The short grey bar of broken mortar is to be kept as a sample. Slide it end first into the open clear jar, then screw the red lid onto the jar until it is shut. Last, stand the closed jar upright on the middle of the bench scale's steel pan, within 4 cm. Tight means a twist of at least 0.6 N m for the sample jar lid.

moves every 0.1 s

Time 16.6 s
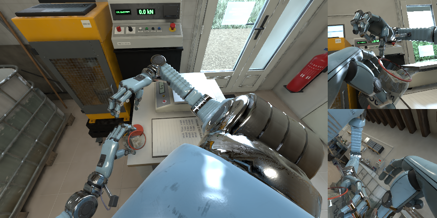C549 R465594330471587460452451427099t516531629i526646628m507646627r490563571l479560561e543591326 L470622308559567546505553416079t515459628i525363628m506365628r489368623l472366607e415597190

R495517511513490494500e491473524 L531505487490507488500t501485501i500519502m499509500
R497524507512490494500e493477519 L531505488490507487500
R499529504512490494500e491483513 L531504492490507487500
R499532502513490494500e491486510 L530504498489507488500e512510508
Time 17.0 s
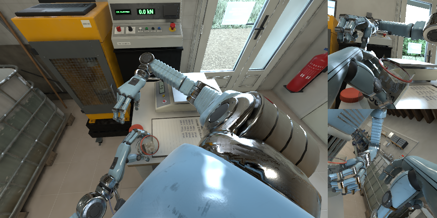C549 R465604333484594472460467414098t516531629i526646628m507646627r490563572l480560562e539581334 L483624304573561531505540408079t516460628i525364628m506365628r489368623l472366607e419600190

R500534500513490494500e489491507 L529502504489507488500e516513511
R501535500512490494500e487497503 L528501509490507488500e516512516
R500533500511490495500 L527499514491507488500e512509524
R500529500511491495500 L526500518490507488500
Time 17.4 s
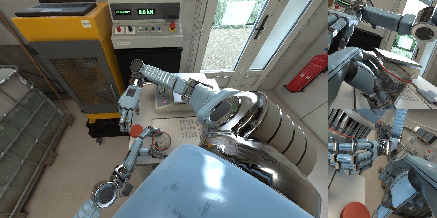C549 R465622334497599489474489404098t516531629i526646628m507646627r490563572l480560562e533579336 L498625307587548510499522402079t516460628i525364628m506365628r489368623l472366607e425605197

R500522499508493496500 L524499522490506488500
R500514499505496498500 L521497524491505490500
R500506499503498499500 L515498519494504493500
R500501500 L509499513496502495500
